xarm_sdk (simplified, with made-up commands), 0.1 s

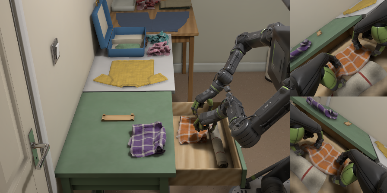R 390 -181 725, 7 17 -98, 98 17 10, 43, tips 15 18 125, 23 76 125, 6 76 125, -10 41 66, -22 40 59. L 387 -52 719, 6 -17 -98, -98 17 -9, 42, tips 15 -18 124, 24 -76 126, 6 -76 125, -10 -40 66, -21 -39 60. Base. Camera 587 1552 1828, 5 -87 -50, -100 -4 -3
right.set_servo_cartesian([389.6, -180.8, 724.6, 174.2, -9.0, 100.9])
right.set_gripper_position(381)
right.move_thumb(15.1, 17.7, 124.5)
right.move_index(23.4, 75.9, 125.2)
right.move_middle(6.4, 75.6, 125.3)
right.move_ring(-9.7, 40.5, 66.3)
right.move_little(-21.8, 39.5, 59.1)
left.set_servo_cartesian([386.6, -52.3, 719.3, -174.9, -8.9, -100.6])
left.set_gripper_position(375)
left.move_thumb(15.1, -18.3, 124.2)
left.move_index(23.6, -75.7, 125.7)
left.move_middle(6.2, -75.8, 125.2)
left.move_ring(-9.9, -40.2, 66.1)
left.move_little(-21.3, -38.8, 59.5)
base.move(0.0, 0.0, 0.0)

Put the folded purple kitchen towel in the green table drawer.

right.set_servo_cartesian([388.9, -181.5, 751.5, 174.4, -9.0, 100.9])
right.set_gripper_position(383)
right.move_thumb(15.4, 17.0, 123.7)
right.move_index(23.5, 76.2, 124.6)
right.move_middle(6.4, 75.5, 125.4)
right.move_ring(-9.7, 40.6, 66.4)
right.move_little(-21.4, 39.6, 58.6)
left.set_servo_cartesian([385.9, -51.6, 746.4, -174.9, -8.8, -100.6])
left.set_gripper_position(379)
left.move_thumb(15.0, -18.4, 124.2)
left.move_index(23.8, -76.3, 125.3)
left.move_middle(6.4, -76.1, 125.7)
left.move_little(-20.8, -39.0, 59.2)
